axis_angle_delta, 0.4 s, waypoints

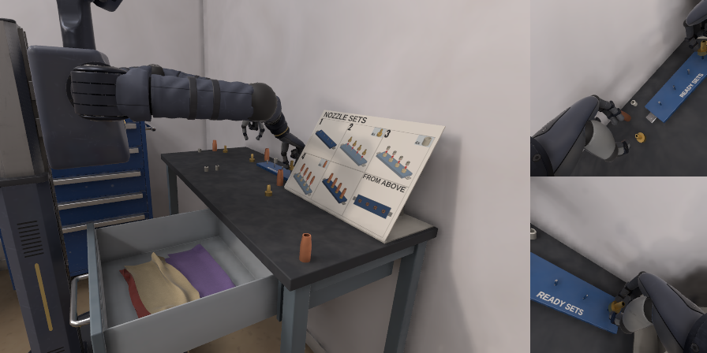R 692 -62 851, 0 0 -100, 99 -14 0, 8, tips 15 31 124, 16 63 126, 6 45 63, -10 43 57, -22 42 52. L 685 224 913, 0 0 -100, -96 30 0, 36, tips 15 -21 124, 23 -72 125, 6 -72 125, -10 -40 66, -21 -39 60. Base. Camera 4 -938 1147, 52 80 -30, 84 -54 3

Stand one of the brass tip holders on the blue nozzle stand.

right position: 0.0 0.0 -0.3; gripper: 0.0; thumb: 0.2 1.7 -0.6; index: 0.3 -1.7 -0.6; middle: 0.0 0.0 0.0; ring: 0.0 0.0 0.0; little: 0.1 -0.1 0.1
left position: 0.0 0.0 -0.1; gripper: 3.6; thumb: 0.0 0.0 0.0; index: 0.0 0.0 0.0; middle: 0.0 0.0 0.0; ring: 0.0 0.0 0.0; little: 0.0 0.0 0.0
base: 0.0 0.0 0.0
